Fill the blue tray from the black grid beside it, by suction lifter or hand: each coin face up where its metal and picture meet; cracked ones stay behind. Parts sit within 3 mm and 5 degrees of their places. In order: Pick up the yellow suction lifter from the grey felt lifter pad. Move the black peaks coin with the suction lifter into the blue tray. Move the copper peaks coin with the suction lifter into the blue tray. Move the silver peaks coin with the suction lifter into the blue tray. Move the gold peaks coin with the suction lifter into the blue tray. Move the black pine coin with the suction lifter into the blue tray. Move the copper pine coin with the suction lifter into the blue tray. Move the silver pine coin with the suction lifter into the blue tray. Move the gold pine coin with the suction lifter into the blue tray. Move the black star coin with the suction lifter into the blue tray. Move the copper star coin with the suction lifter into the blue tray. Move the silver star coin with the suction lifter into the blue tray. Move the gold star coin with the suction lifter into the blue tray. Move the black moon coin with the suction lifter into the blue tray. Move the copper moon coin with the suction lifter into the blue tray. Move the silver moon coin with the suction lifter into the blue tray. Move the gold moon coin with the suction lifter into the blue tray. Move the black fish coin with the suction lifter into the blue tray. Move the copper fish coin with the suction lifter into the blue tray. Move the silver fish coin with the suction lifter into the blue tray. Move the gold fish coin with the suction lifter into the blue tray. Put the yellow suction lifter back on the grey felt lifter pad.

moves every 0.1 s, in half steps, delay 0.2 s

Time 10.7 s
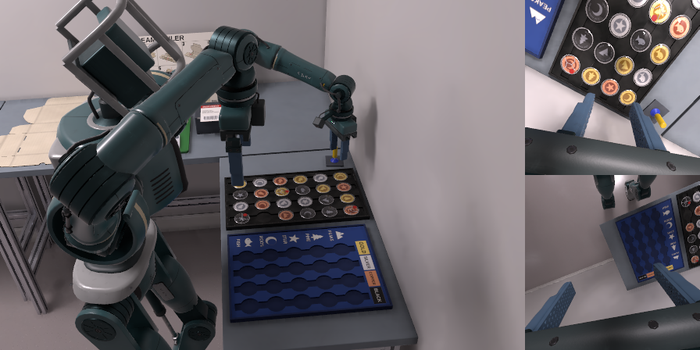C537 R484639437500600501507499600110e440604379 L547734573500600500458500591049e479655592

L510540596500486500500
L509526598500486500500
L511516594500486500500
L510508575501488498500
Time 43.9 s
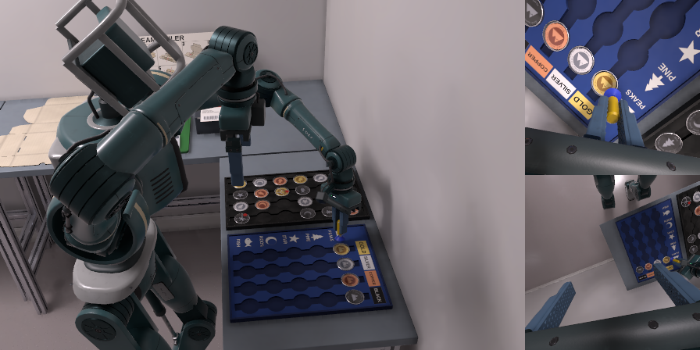C537 R484639437500600501507499600110e440604379 L542753514501599484443514581014e492673575

L492500591513506501500
L493502585514504501500
L493506568514504501500
L494508549511504500500
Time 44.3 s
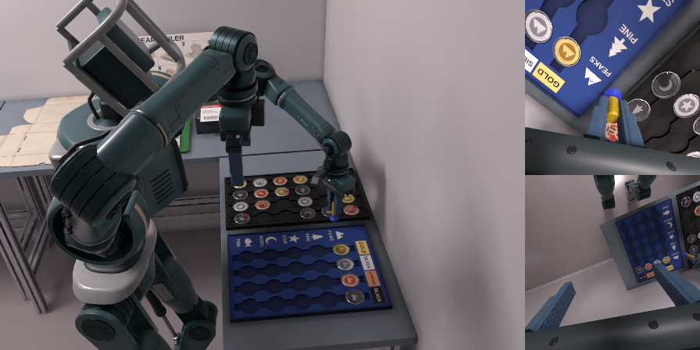C537 R484639437500600501507499600110e440605379 L540752533501600493446506584014e487669584

L498506527506502500500
hold
hold
hold
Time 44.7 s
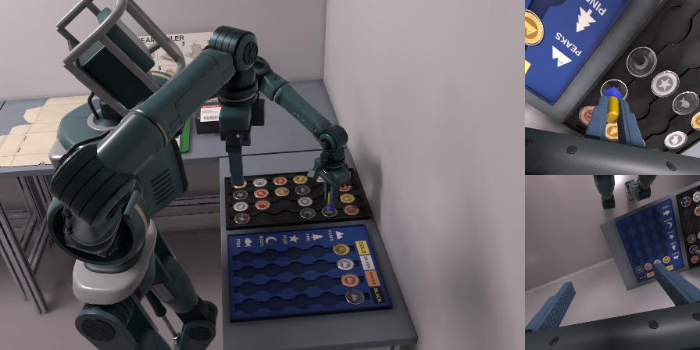C537 R484639437500600501507499600110e440605379 L539753542500600500447500585014e485669586

L498512499
L496524499
L498524499
L500516500
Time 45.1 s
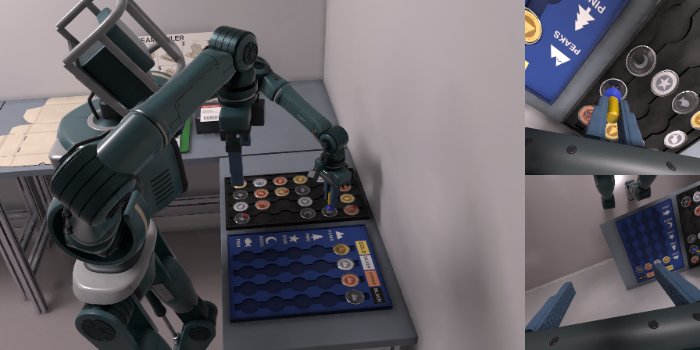C537 R484639437500600501507499600110e440605379 L539755542500600500447500585014e485670585

L499508502
hold
hold
L500502500
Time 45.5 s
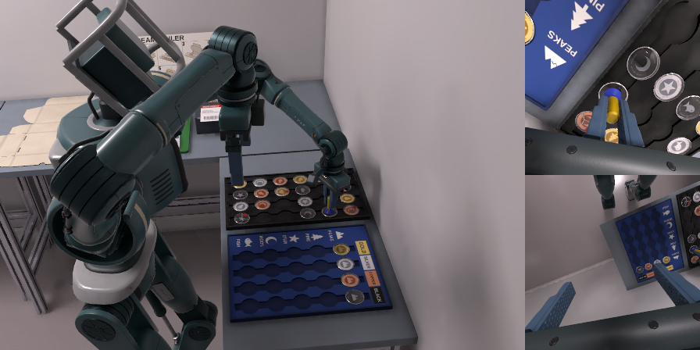C537 R484639437500600501507499600110e440605379 L539758542500600500447500585014e486671585

L500498500
L500496500
L500492500
L500486500
L499482497
L496484481
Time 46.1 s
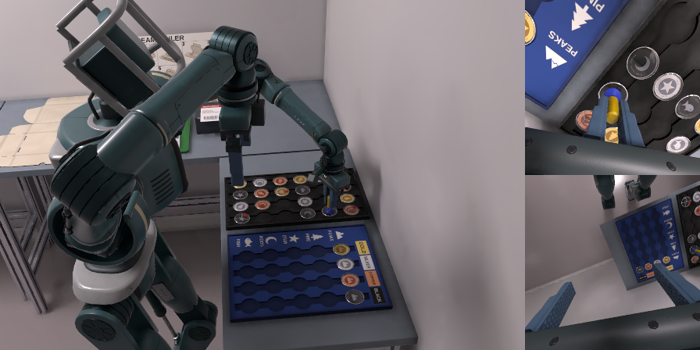C537 R484639437500600501507499600110e440605379 L539756542500600500447500585014e485671585

L495486462500498500500
L495488436
L493490418500498500500
L489492406500498500500
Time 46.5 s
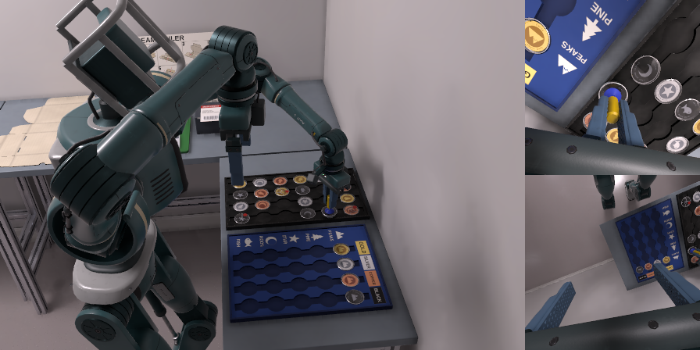C537 R484639437500600501507499600110e440605379 L538753534500600500446500584014e488670582

L489494401e532496444
L490496399500498500500
L490496399
L489498401498496499500
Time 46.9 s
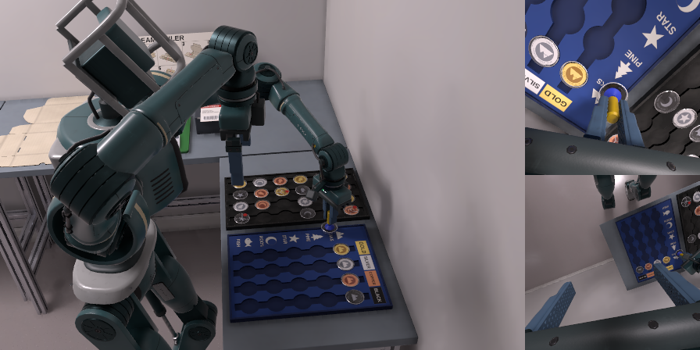C537 R484639437500600501507499600110e440604379 L536752513500600500445499584014e495669570

L490496399
L490498398
L490500399500498500500
L489502401
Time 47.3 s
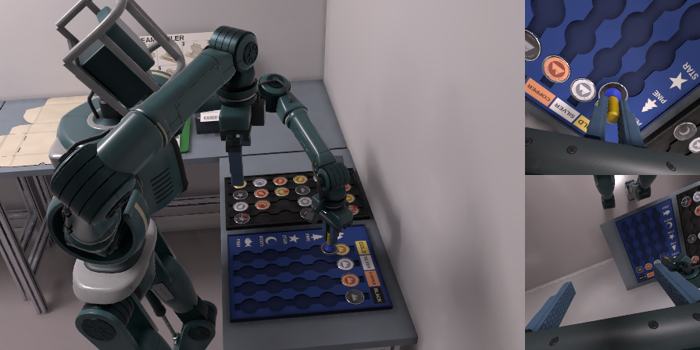C537 R484639437500600501507499600110e440604379 L534751492500600500444500583014e500671555

L489502401501498498500
L489502401499496497500
L490504410
L493506431500498500500
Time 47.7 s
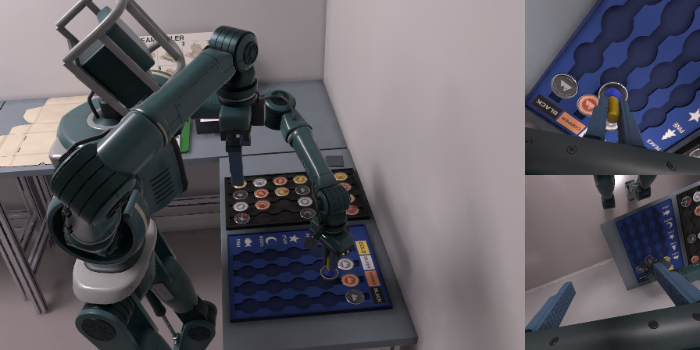C537 R484639437500600501507499600110e440604379 L531752468500600500442500581014e502674536

L494508448
L497504473
hold
hold
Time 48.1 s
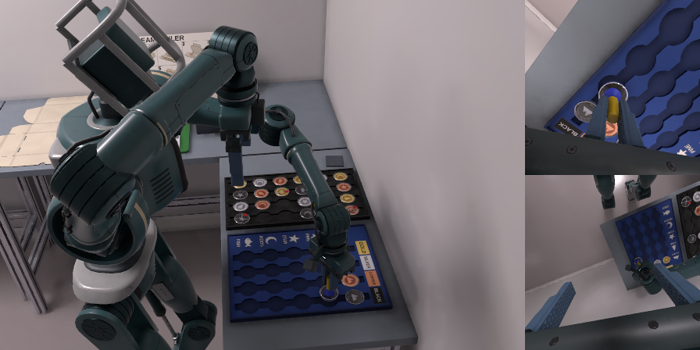C537 R484639437500600501507499600110e440604379 L530753459500600501441500581014e500676525

hold
hold
L500510500
L498518499
L498520499
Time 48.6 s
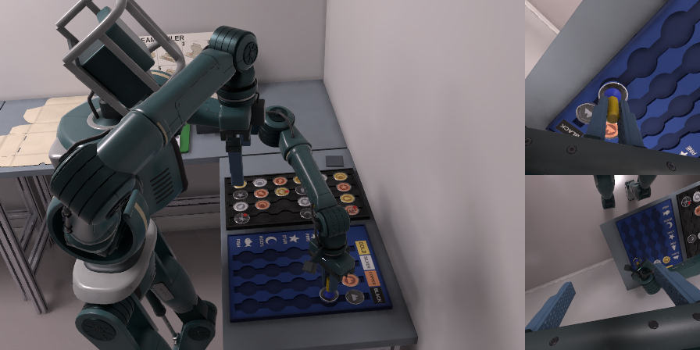C537 R484639437500600501507499600110e440604379 L530753459500600500441500581014e500676525

L501516498
L501512498
L500510500497500501500
L499506504487500499500
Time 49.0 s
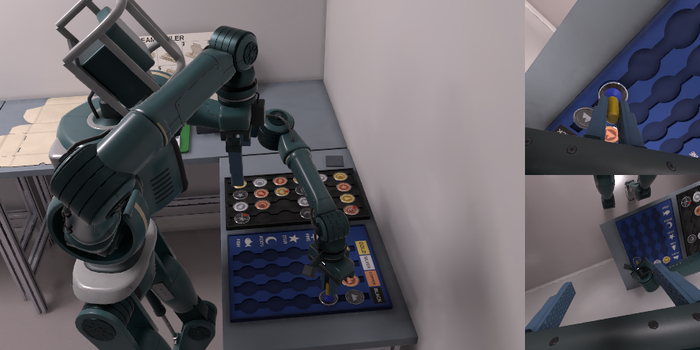C537 R484639437500600501507499600110e440604379 L530757459500600500441500581014e500678524

L500502506477500498500
L499502508471500497500
L498502510470500499500
L499502508480500501500
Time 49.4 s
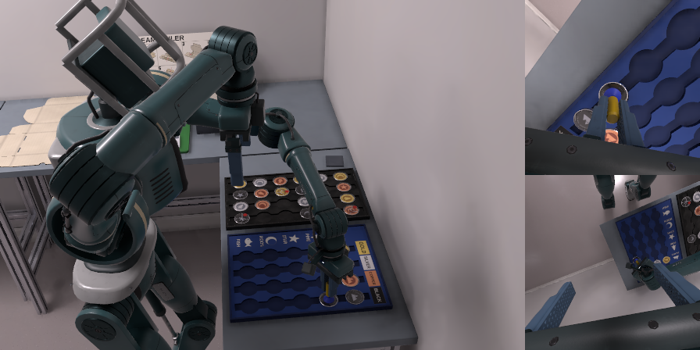C537 R484639437500600501507499600110e440604379 L530757460502599489441510580014e501679533

hold
hold
L498504499500500500500
hold
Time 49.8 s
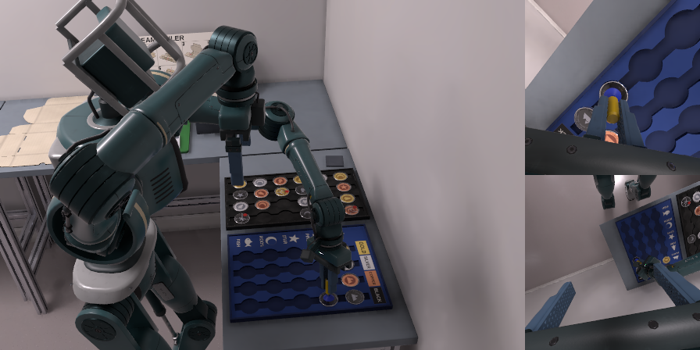C537 R484639437500600501507499600110e440604379 L530757461502597478441519579014e501680539

L500502500
L500494500
L499486504e503486503
L491484518503504499500
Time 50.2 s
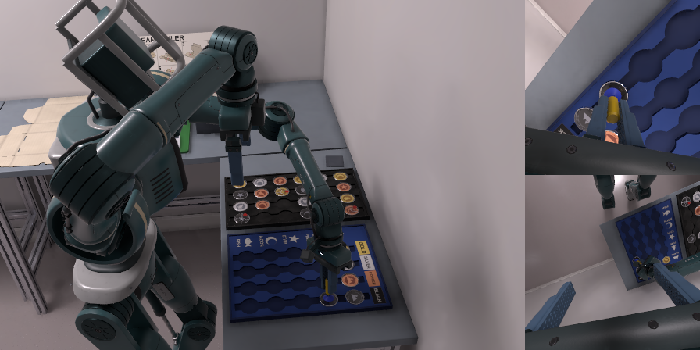C537 R484639437500600501507499600110e440604379 L530757461502597478441519579014e501680539

L483488538503510499500
L475494565504514500500
L467494584507518498500
L461494594507518498500
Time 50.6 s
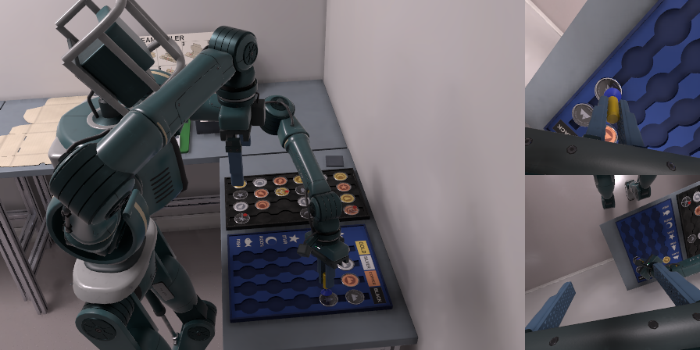C537 R484639437500600501507499600110e440604379 L527754469501598480446518582014e501677547

L457494599506516500500
L458496602506516500500
L458496602506518500500
L458498602507518498500
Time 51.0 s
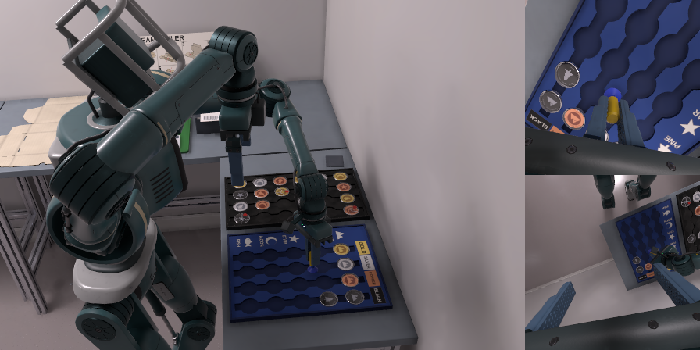C537 R484639437500600501507499600110e440604379 L519753487500599483456515588014e496673566

L458498602507516498500e456480581
L459498600506516500500e451480577
L459498600506518500500e445480575
L458500602507518498500
